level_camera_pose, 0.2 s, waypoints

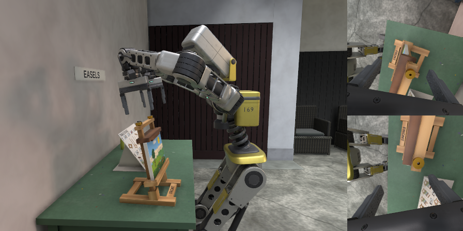R -97 102 1146, 17 98 -4, -96 16 -25, 90. L -136 103 893, 17 98 -2, -98 18 7, 90. Base. Camera 1198, 0 14 99, 100 1 0
R476525536517598496404516475090 L466526473517598498402518507090 B500500500

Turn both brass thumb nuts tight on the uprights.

R481522542518598497405516475090 L469523466518598498402518507090
